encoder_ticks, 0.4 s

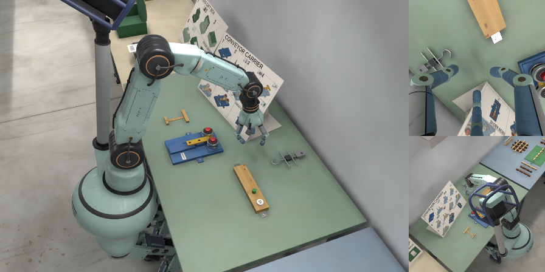R joints 5 5 108 -2 49 -124, 433 -48 99, 11 -6 -99, -50 86 -10, 62, tips 0 -47 147, 32 18 147, -29 17 147. Torso joints 176. Base. Camera -61 -903 1105, 23 66 -72, 94 -33 0
2104,2105,3282,2021,2609,642,62,0,-47,147,32,18,147,-29,17,147,176,0,0,2048

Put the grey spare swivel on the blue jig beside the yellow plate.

2136,2282,3009,2024,2840,602,38,0,-30,147,22,12,146,-21,12,146,176,0,0,2048
